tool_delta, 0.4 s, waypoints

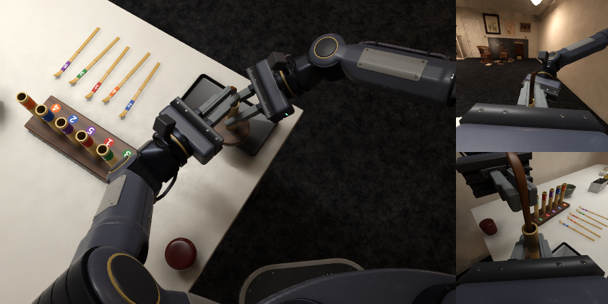R -1 731 335, -84 45 -30, -35 -3 94, 24. L 2 640 327, 69 8 72, 72 4 -69, 9. Camera 901, 0 94 33, 100 0 0

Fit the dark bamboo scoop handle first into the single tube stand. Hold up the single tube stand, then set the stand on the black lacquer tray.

R500500500500500500476 L479501502500500500497
